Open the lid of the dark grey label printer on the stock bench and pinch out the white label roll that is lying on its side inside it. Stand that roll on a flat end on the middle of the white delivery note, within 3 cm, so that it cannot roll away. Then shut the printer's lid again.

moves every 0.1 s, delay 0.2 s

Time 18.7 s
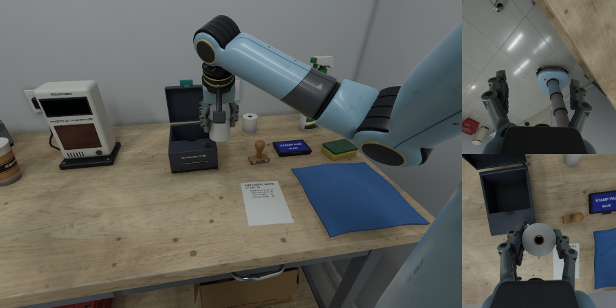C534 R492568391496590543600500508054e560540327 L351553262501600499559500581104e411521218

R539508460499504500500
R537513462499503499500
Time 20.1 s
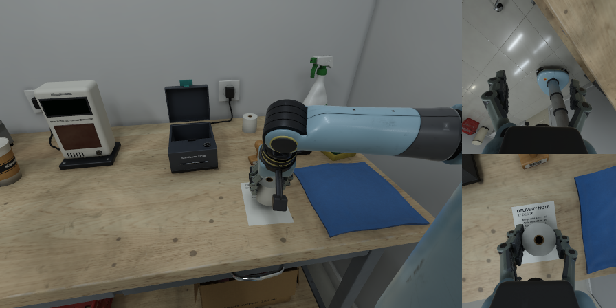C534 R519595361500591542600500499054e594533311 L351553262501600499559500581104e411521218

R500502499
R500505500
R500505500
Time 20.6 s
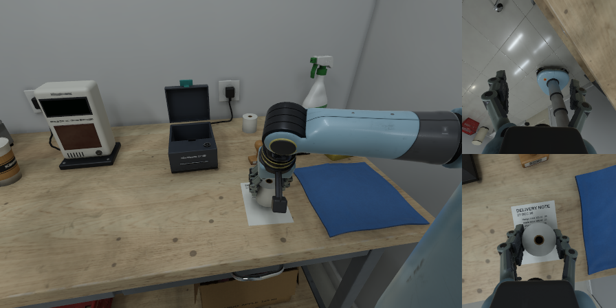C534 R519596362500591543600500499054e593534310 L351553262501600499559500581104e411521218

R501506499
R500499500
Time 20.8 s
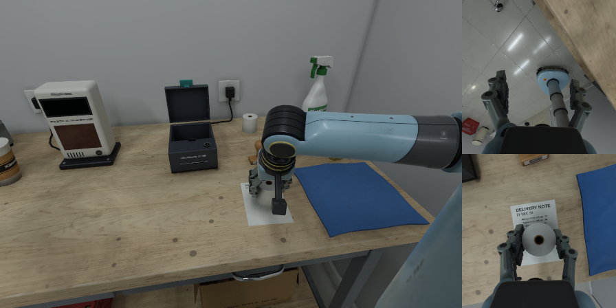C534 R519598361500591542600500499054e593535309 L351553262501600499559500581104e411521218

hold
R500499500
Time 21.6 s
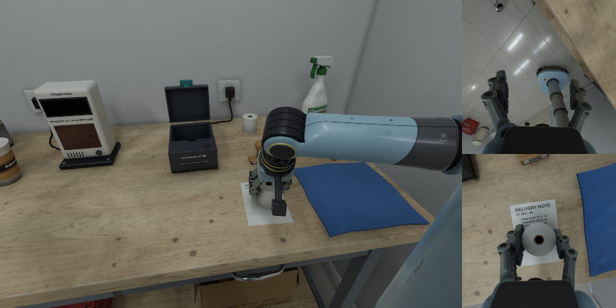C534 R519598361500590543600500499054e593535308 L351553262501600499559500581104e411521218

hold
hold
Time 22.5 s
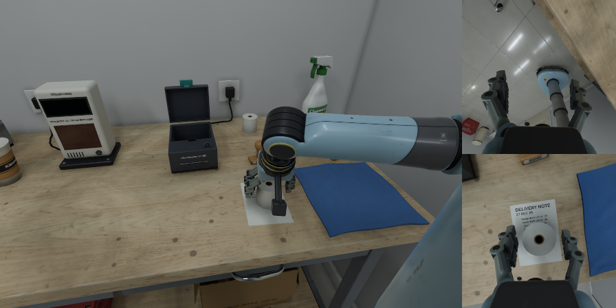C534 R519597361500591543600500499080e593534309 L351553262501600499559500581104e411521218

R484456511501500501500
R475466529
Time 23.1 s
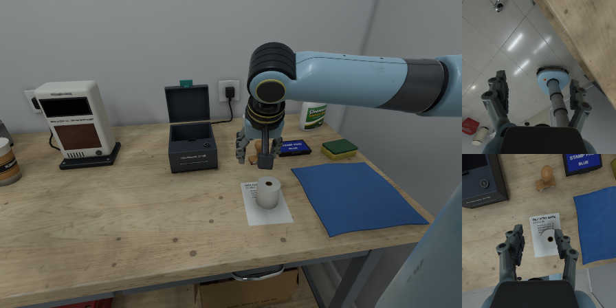C534 R510574368499590543600501499058e588526325 L351553262500600499559500581104e411521218

R468481545502500501500
R467481545502500501500
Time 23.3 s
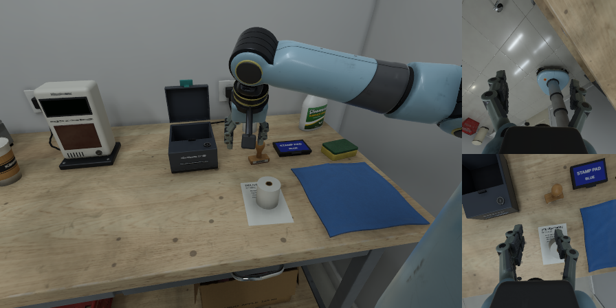C534 R504570377498590544600503499058e580531326 L351553262500600499559500581104e411521218

R467481546503500502500
R467481546503500502500
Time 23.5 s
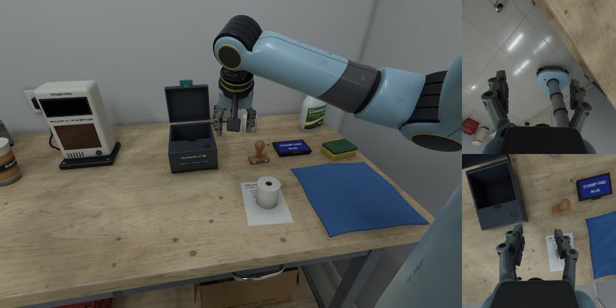C534 R497566387497589545600504499058e569535328 L351553262500600499559500581104e411521218

R467481545503500502500
R467481545
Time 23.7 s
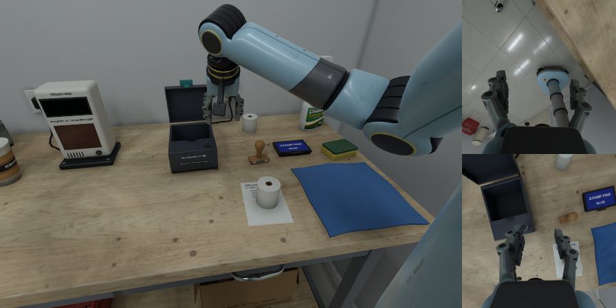C534 R491562396496589546600505499058e558537330 L351553262500600499559500581104e412521218

R467481545503499501500
R467481545503499502500
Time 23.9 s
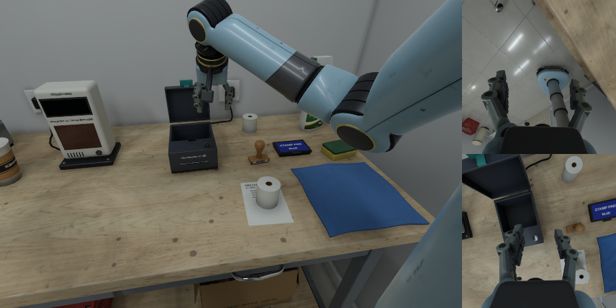C534 R484559406495588547600506499058e546537333 L351553262500600499559500581104e411521218

R468481544504500502500
R471482541
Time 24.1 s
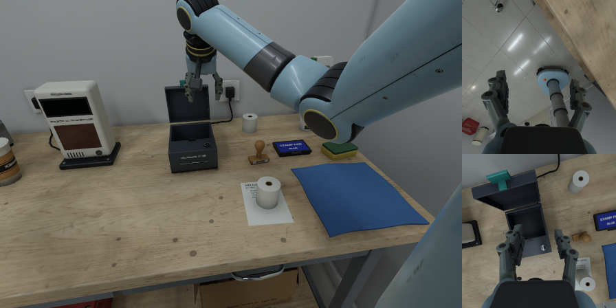C534 R478555415494588547600507499058e535533336 L351553262500600499559500581104e411521218

R477485532503500501500
R484489523
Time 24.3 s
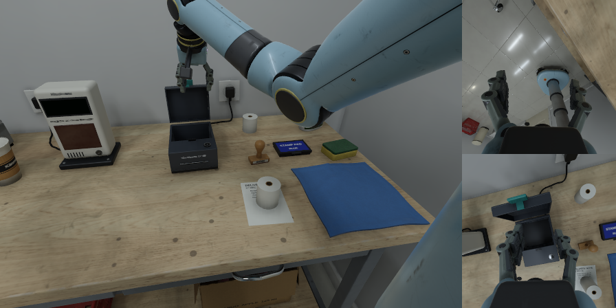C534 R472551424493587549600509499058e525528339 L351553262500600499559500581104e411521218

R492495512
hold
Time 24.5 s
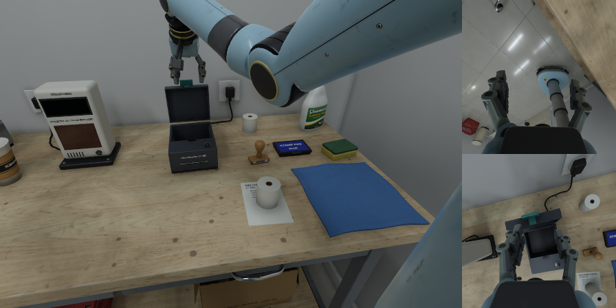C534 R467548432493586550600509499058e517521341 L351553262500600499559500581104e412521218

R501500500
hold
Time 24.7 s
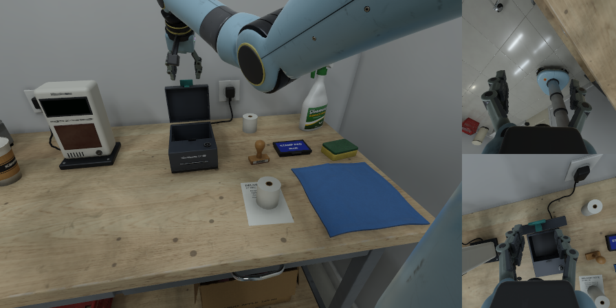C534 R465546435492586550600510499058e513517342 L351553262500600499559500581104e412521218

hold
R499504506
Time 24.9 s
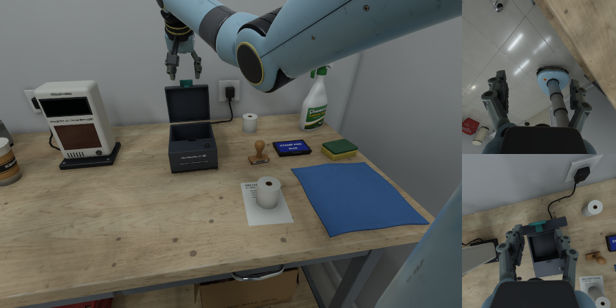C534 R464547435492586551600510499058e513517342 L351553262501600499559500581104e411521218

R498508511
R498510513
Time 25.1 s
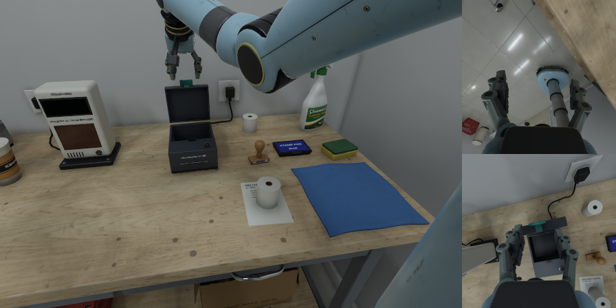C534 R464546435492586551600510499058e513518342 L351553262501600499559500581104e411521218

R498509512
R498508511
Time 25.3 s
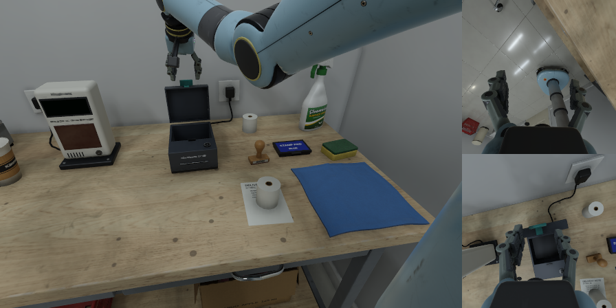C534 R464548437492586551600510499058e512515343 L351553262501600499559500581104e411521218

R498507510
R499504506
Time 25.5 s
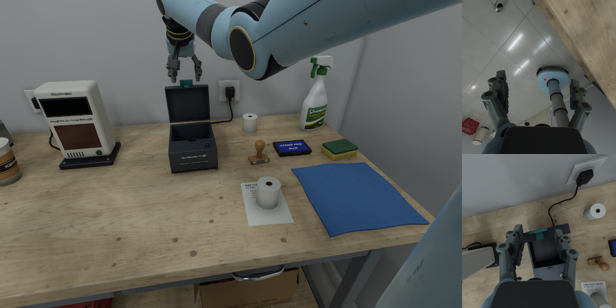C534 R464550440492586551600510498058e510512343 L351553262501600499559500581104e411521218

hold
hold
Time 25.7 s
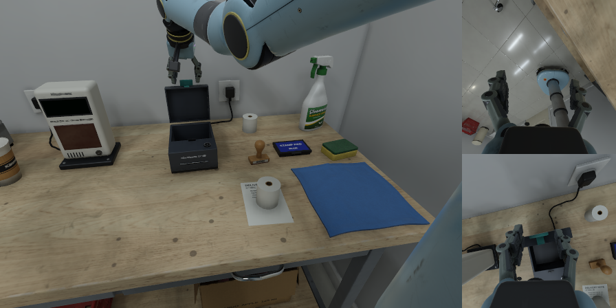C534 R463552442492586551600510498058e508509344 L351553262500600499559500581104e411521218

R501500499500500500480
hold
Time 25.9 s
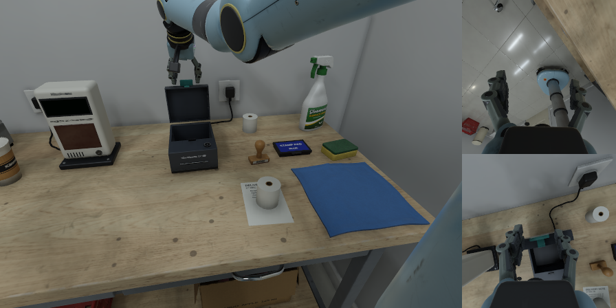C534 R463552443492586551600510498058e508508344 L351553262501600499559500581104e412521218

hold
R500499500
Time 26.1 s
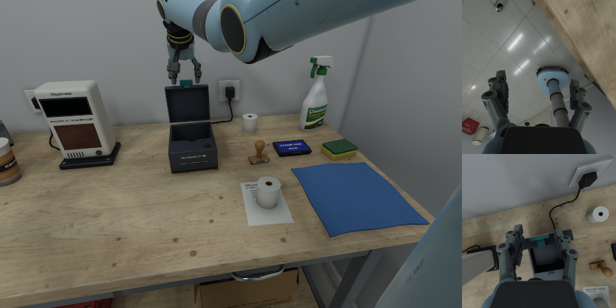C534 R463552443492586551600510498056e508508344 L351553262501600499559500581104e411521218

hold
hold
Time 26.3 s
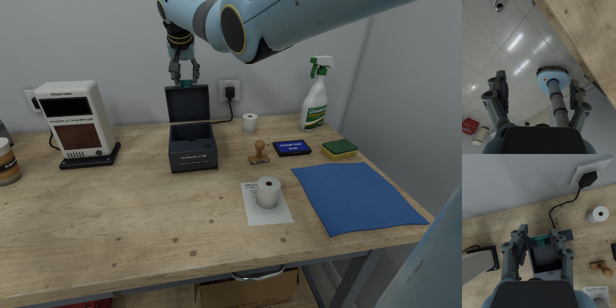C534 R463552443492586551600510498040e508508344 L351553262501600499559500581104e411521218

R502499489502501501496
R505499476503501501500
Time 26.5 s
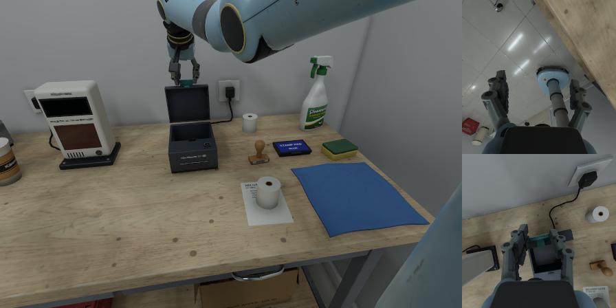C534 R463552443492586551600510498040e508508344 L351553262501600499559500581104e411521218

R507502463505500501500
R509508457505500501500
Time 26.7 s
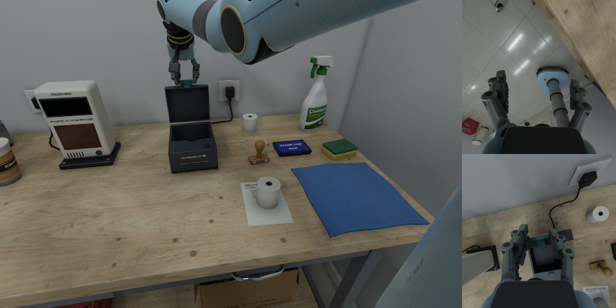C534 R464552442492585552599510498040e509511344 L351553262501600499559500581104e412521218

R509515455507500501500
R508522458508500501500
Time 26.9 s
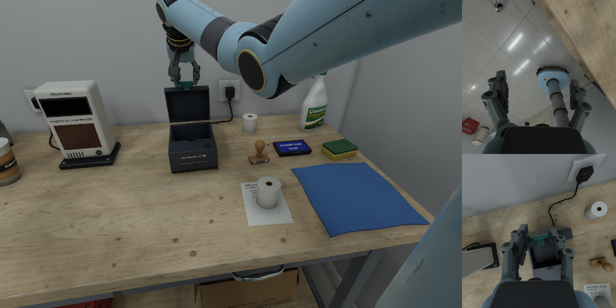C534 R464552435492583555599511499040e515522340 L351553262501600499559500581104e411521218

R507528462509500501500
R507533466510500502500
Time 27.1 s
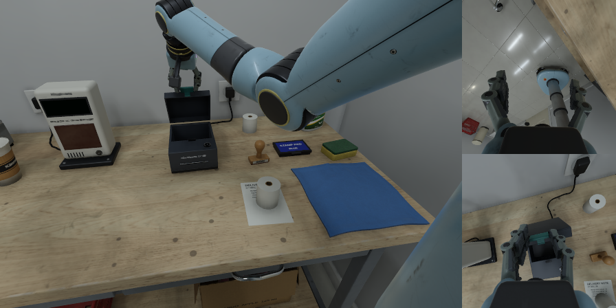C534 R466554426491580560599512499040e523532335 L351553262501600499559500581104e411521218

R506536471511500502500
R505537477512500502500
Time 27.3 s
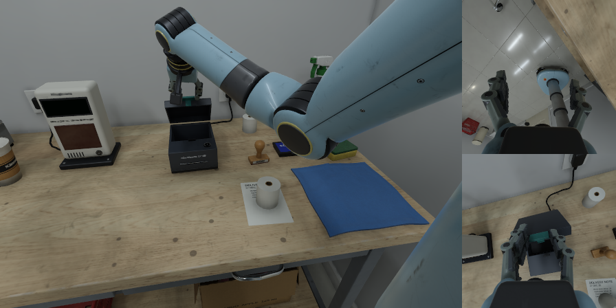C534 R467559417490576565599512500040e528540328 L351553262501600499559500581104e411521219

R503532485510500501500
R502525491507500500500
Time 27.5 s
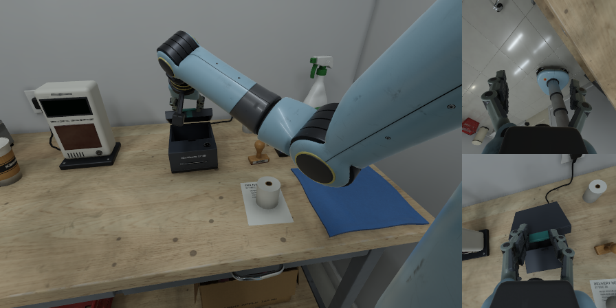C534 R468565411489570570599514501040e534546321 L351553263501600499559500581104e411521219

R501516495504500499500
R501511498503500499500
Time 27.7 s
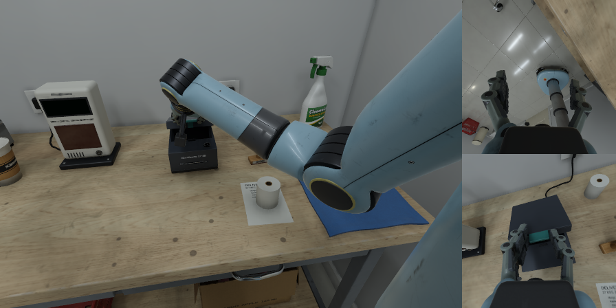C534 R468572408488564576599516502041e537551315 L351553263501600499559500581104e411521219

R501508499502500500500
R501506499502501500490
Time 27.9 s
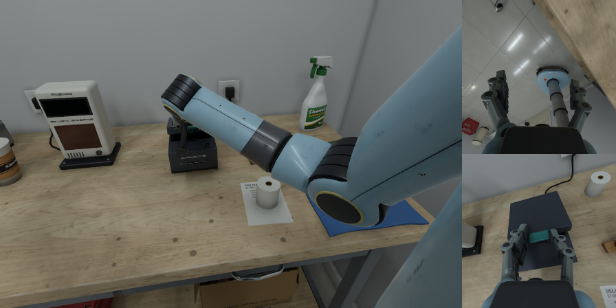C534 R469575406488562578599516503041e537552312 L351553262501600499559500581104e411521219

R501505500
R501506500501501499500
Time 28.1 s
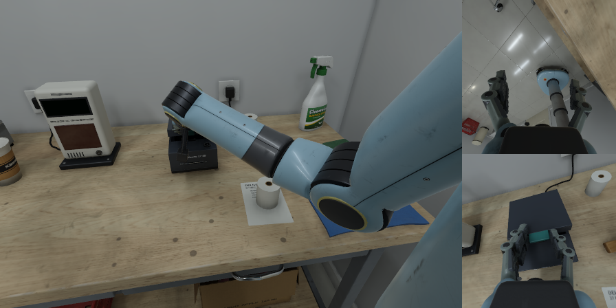C534 R469577406487560579599516504041e538553310 L351553262501600499559500581104e411521219

R501506500501501499500
R501506500501501499500
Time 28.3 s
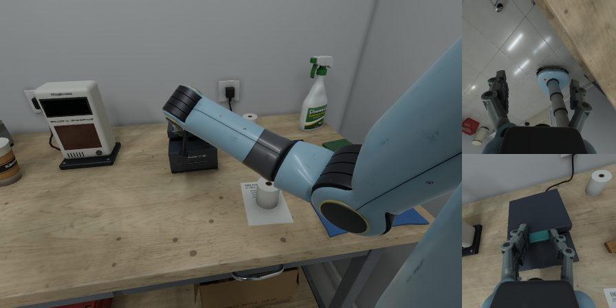C534 R469578405487559580599516504040e538553309 L351553262501600499559500581104e411521218

R501505500501501499500
R501505500
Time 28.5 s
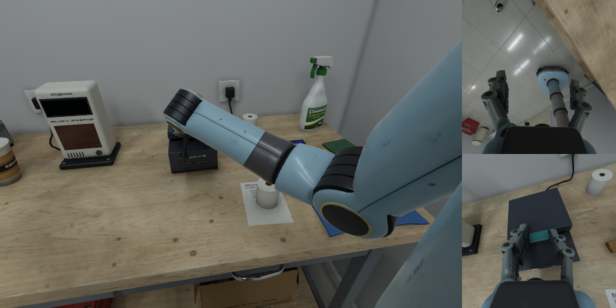C534 R469579405487558580599516504040e538554309 L351553262501600499559500581104e411521219

hold
hold
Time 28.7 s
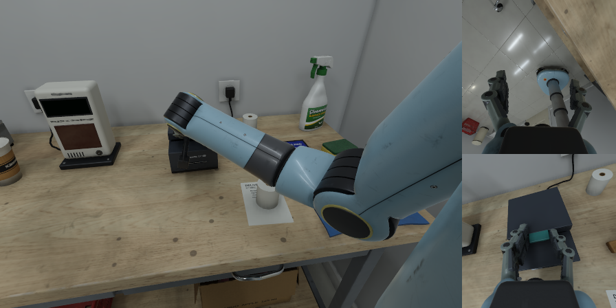C534 R469580405487557581599516504040e538554308 L351553262501600499559500581104e411521218

hold
R501505500
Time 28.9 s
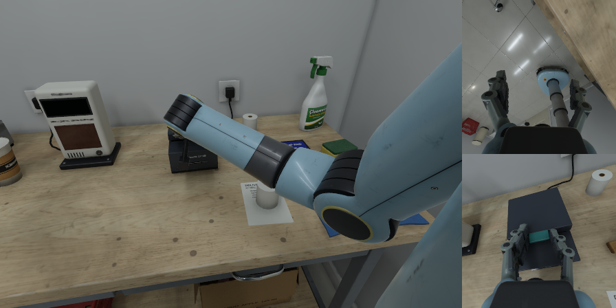C534 R469580405487557581599516504040e538554308 L351553262501600499559500581104e411521219

R501506500
R501508500
R501509500
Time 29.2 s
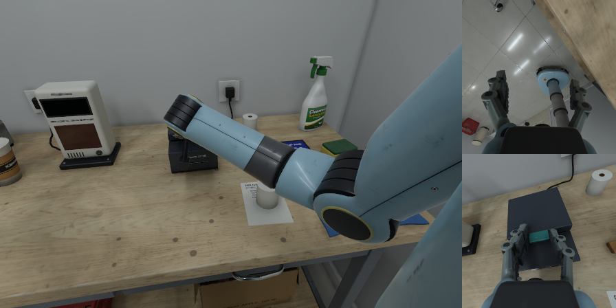C534 R469580405487557581599516504040e538554308 L351553262501600499559500581104e411521219

R501507500
R501508500
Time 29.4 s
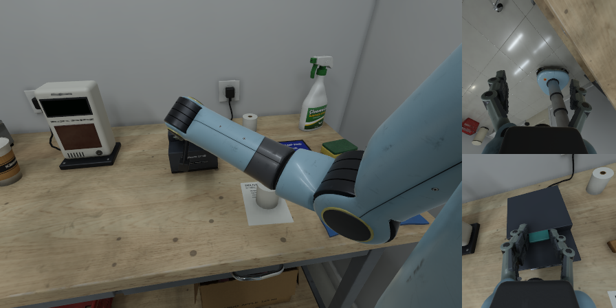C534 R469581405487557581599516504040e538554308 L351553262501600499559500581104e411521218

R501510500
R501511500
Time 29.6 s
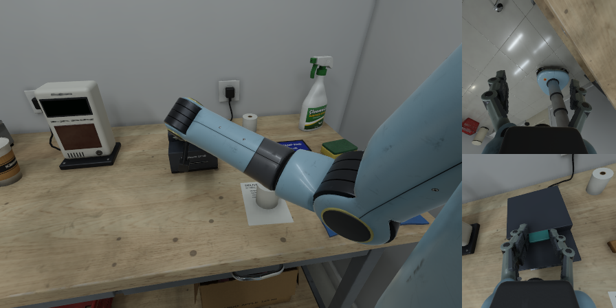C534 R469581405487556582599516504040e538554308 L351553262501600499559500581104e411521219

R501511500
R501498501499500500500
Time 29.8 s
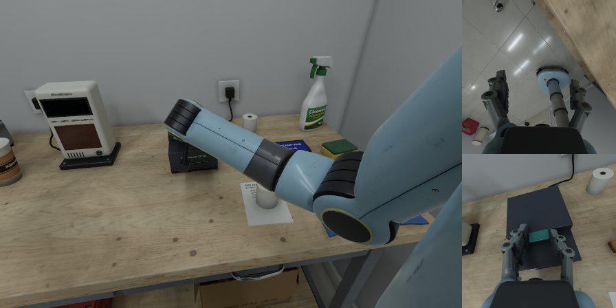C534 R469582405487556582599516504040e538555307 L351553263501600499559500581104e411521219

hold
hold
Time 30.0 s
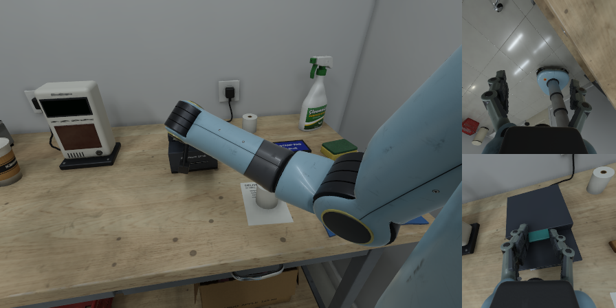C534 R469582405487556582599516504039e538555307 L351553262501600499559500581104e411521219

hold
hold
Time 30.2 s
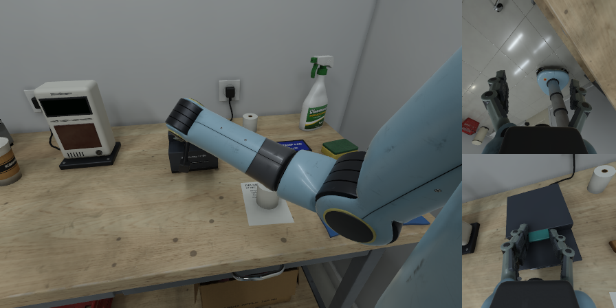C534 R469582405487557581598517505039e539554307 L351553262501600499559500581104e412521218

hold
R501498500500501499518
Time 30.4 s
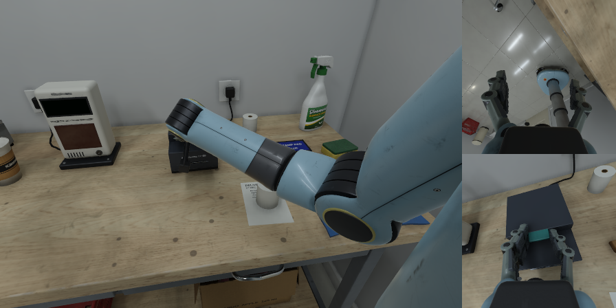C534 R469582405487557581598517505039e538554307 L351553262501600499559500581104e411521218

hold
hold
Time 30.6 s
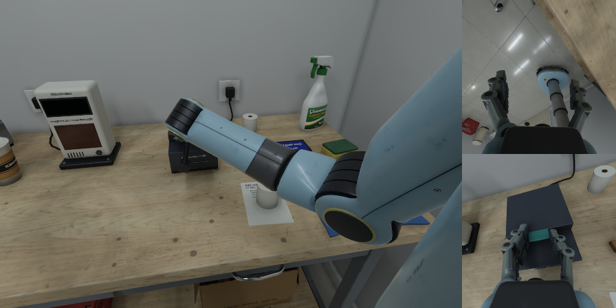C534 R469582405487557581599517505040e539554307 L351553262501600499559500581104e411521218

R500500500
R501496494
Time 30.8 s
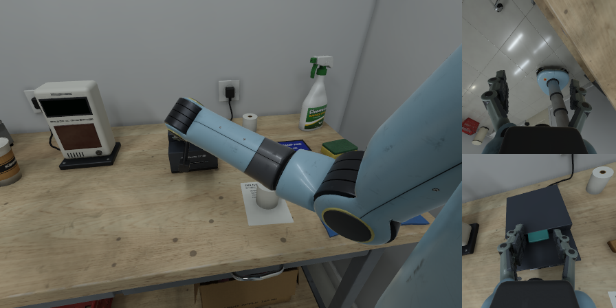C534 R469582405488557581599516504057e538554307 L351553262501600499559500581104e411521218

R503487483499500499500
R504476474496499497540
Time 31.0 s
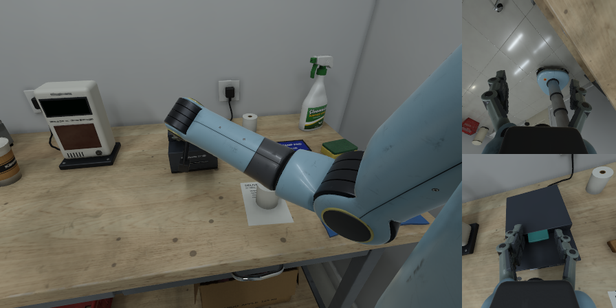C534 R469582405488557581599516504057e538554307 L351553262501600499559500581104e411521218

R505465471491497494540
R504460473487495491540
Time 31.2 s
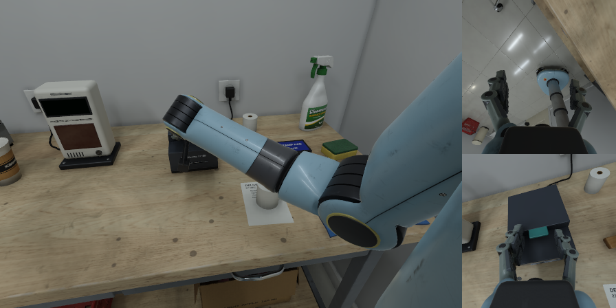C534 R470579400488558580599515504058e539555306 L351553262501600499559500581104e411521218

R503460477484494489538
R503466482485494490500
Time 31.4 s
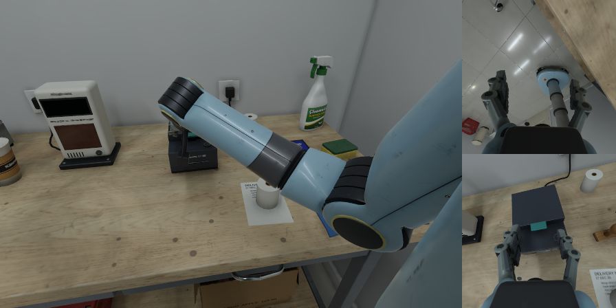C534 R470571395488564576599511506071e540555306 L351553262501600499559500581104e411521218

R502474487488496492500
R502484491492497495500
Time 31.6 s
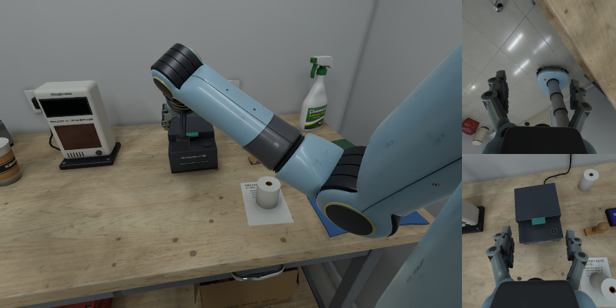C534 R471564390490573568599504510098e539554309 L351553262501600499559500581104e411521218

hold
R501497499499500499500
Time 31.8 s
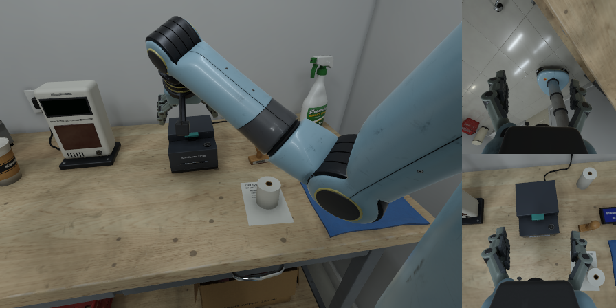C534 R471559387492578562599500513104e537552313 L351553262501600499559500581104e411521218

hold
hold
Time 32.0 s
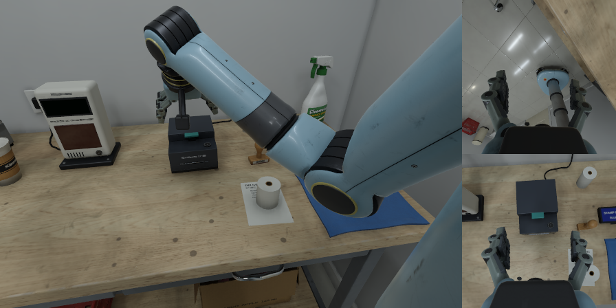C534 R472558387492579561599499514103e537551314 L351553262501600499559500581104e411521218

hold
hold
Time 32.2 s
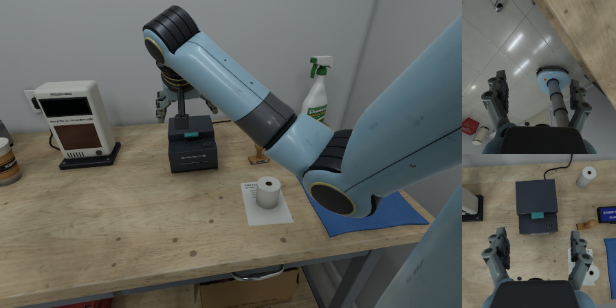C534 R472558387493579561599499513103e536551314 L351553262501600499559500581104e411521218

hold
hold
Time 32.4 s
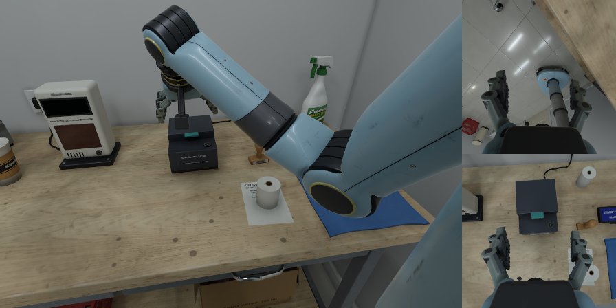C534 R472558387493579561599499513103e536551314 L351553262501600499559500581104e411521218

hold
hold
